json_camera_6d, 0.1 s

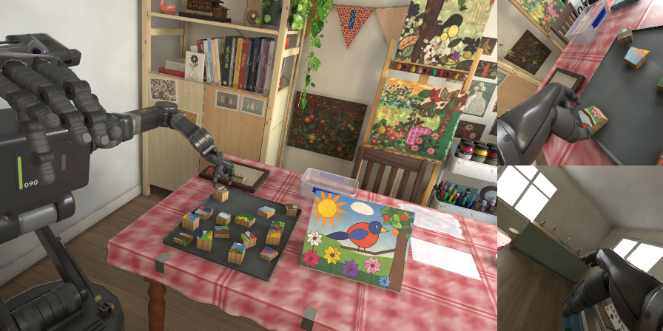R -177 -12 345, 46 89 6, 77 -36 -52, 96, tips 15 -12 123, 21 106 124, 4 106 125, -13 107 122, -28 104 102. L -103 72 1359, -12 90 42, -77 18 -61, 34, tips 15 -13 125, 15 -80 125, 6 -44 74, -10 -40 66, -21 -39 59. Base. Camera 702, 12 -90 -41
{"right": {"position": [-0.177, -0.012, 0.345], "rotation": [0.438, -0.286, 0.853, 0.774, -0.362, -0.519], "gripper": 0.096, "thumb": [0.015, -0.012, 0.123], "index": [0.021, 0.106, 0.124], "middle": [0.004, 0.106, 0.125], "ring": [-0.013, 0.107, 0.122], "little": [-0.028, 0.104, 0.102]}, "left": {"position": [-0.103, 0.072, 1.359], "rotation": [0.621, 0.397, -0.676, -0.775, 0.179, -0.606], "gripper": 0.034, "thumb": [0.015, -0.013, 0.125], "index": [0.015, -0.080, 0.125], "middle": [0.006, -0.044, 0.074], "ring": [-0.010, -0.040, 0.066], "little": [-0.021, -0.039, 0.059]}, "base": [0.000, 0.000, 0.000]}

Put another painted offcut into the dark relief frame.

{"right": {"position": [-0.177, -0.013, 0.345], "rotation": [0.437, -0.284, 0.853, 0.775, -0.363, -0.518], "gripper": 0.096, "thumb": [0.015, -0.012, 0.123], "index": [0.021, 0.106, 0.124], "middle": [0.004, 0.106, 0.125], "ring": [-0.013, 0.107, 0.122], "little": [-0.028, 0.104, 0.102]}, "left": {"position": [-0.105, 0.076, 1.357], "rotation": [0.611, 0.394, -0.687, -0.782, 0.167, -0.600], "gripper": 0.034, "thumb": [0.016, -0.012, 0.125], "index": [0.015, -0.080, 0.125], "middle": [0.006, -0.044, 0.074], "ring": [-0.010, -0.040, 0.065], "little": [-0.021, -0.040, 0.059]}, "base": [0.000, 0.000, 0.000]}
